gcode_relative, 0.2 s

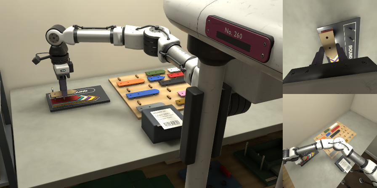R 789 336 71, 0 0 -100, 100 -3 0, 39. Base. Camera -343 493 620, 82 -35 -45, -39 -92 1

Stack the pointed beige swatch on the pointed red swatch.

G91 G1 X0.0 Y0.2 Z-1.3 A0.0 B0.0 C0.0 S30.0
